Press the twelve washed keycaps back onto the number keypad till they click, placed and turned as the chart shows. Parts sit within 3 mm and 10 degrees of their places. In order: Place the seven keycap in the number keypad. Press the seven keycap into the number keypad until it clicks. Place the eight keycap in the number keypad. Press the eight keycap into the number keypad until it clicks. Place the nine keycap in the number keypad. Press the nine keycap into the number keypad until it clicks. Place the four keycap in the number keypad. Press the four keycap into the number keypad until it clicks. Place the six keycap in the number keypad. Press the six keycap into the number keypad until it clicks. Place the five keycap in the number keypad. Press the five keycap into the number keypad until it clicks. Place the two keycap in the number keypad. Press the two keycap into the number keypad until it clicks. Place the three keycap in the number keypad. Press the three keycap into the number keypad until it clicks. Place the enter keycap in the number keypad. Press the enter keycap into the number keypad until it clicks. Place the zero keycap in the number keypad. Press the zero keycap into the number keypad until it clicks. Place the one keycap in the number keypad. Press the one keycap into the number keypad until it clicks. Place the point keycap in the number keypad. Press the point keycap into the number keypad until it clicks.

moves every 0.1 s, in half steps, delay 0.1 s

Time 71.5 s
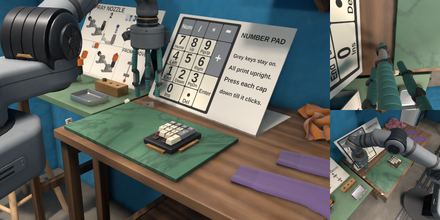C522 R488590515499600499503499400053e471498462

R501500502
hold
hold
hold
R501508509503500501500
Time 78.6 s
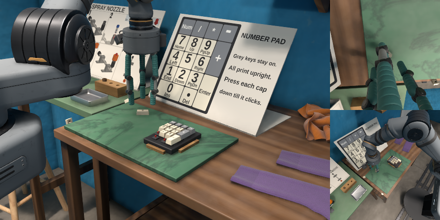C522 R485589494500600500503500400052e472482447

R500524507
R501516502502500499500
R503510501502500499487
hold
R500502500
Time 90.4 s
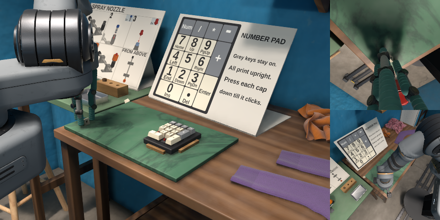C522 R446596475500600500583500444031e451475440

R511502491502504499500
R515504489500504500503
R515506489
R511504491
R508500493
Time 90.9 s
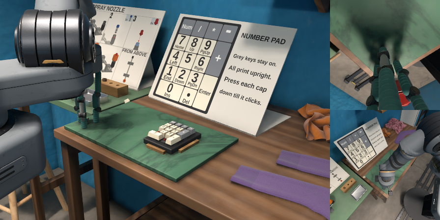C522 R449597472500600500582500442034e453475439

R508494493
R508488493
R510486494
R510488494
R509492495
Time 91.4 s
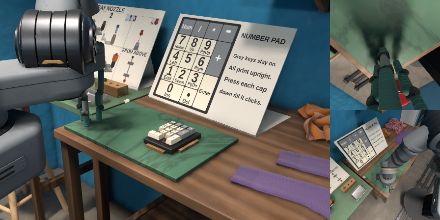C522 R452594470500600500582500442034e455473436

R508496493
R509498492
R509496492
R507488496
R502478499500500500493
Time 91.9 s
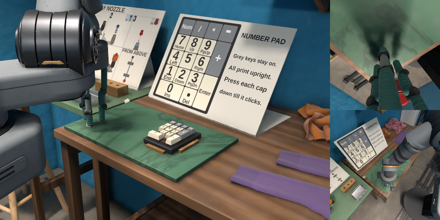C522 R454592469500600500582500442034e456471433

R487476510
R477482516500502500500
R482492513
R494498506
hold
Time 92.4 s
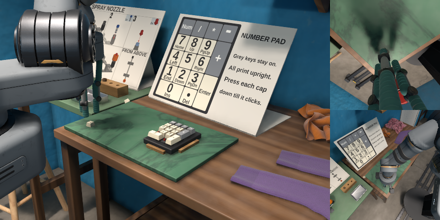C522 R450588471500600500581500442027e454470433

hold
R497512502500496500500
R494524506500492500500
R494528506
R498526504500498500500
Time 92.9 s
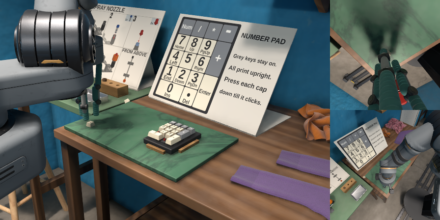C522 R450592472500600500583500444027e454471435

R500518500
R500510500500500500487
R500506500
R500504500
hold
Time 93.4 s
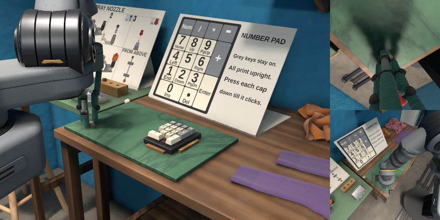C522 R450595472500600500583500445019e453474438

hold
hold
R500488500
R503474498500502500506
R517460493500516500500
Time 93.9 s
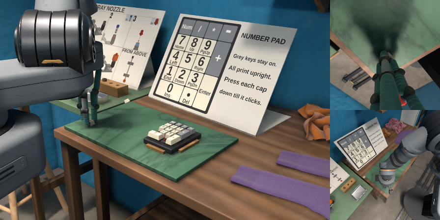C522 R450594472500600500583500444018e453473437

R535456484500534500500
R561466474500560500500
R581482464500580500500
R592494460498590501500
R598498457500594500500
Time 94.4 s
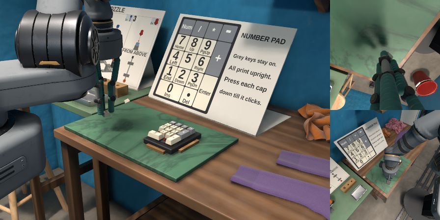C522 R465585465500600501545501411018e461467427

R599500456500598500500
R598500457499596498500e553502464
R592500460499590498500e549504469
R583500463499582498500
R563504473499562498500
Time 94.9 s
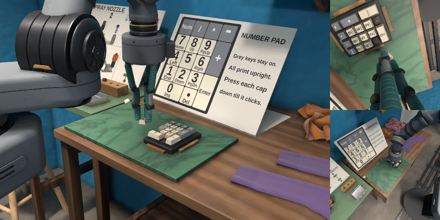C522 R491585454499600501458500409018e476467418

R540508481499540498500
R520508491501520497500
hold
hold
hold
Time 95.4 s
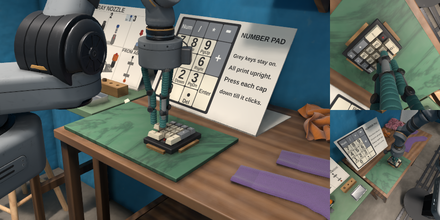C522 R499587450501600501435501424018e481468416

hold
R500500500498500501500
R498502501498502501500
R499506503498504501500
R499508503
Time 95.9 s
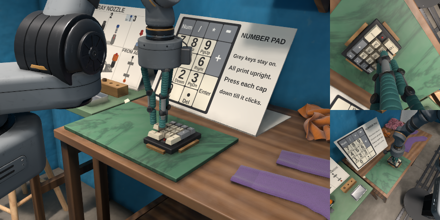C522 R498587450500600500435500424018e481468417

R500510500
R500508500
R500506500500500500510
R500504500500500500509
hold
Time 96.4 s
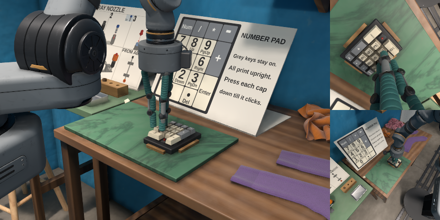C522 R498589450500600499434499425019e482469418

hold
hold
hold
R498496501
R494494506503500501500
R487496514505500501500
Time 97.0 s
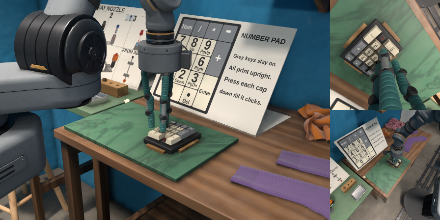C522 R498589450500600499434500425027e482469418

R482498520508500502500
R486504515
R496508505503500501500
R500510500
R500510500
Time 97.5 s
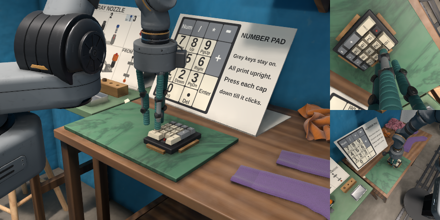C522 R495589454499600504434502425027e481469418

R501510502
hold
hold
R501496502497500499500
R499486503495498499505
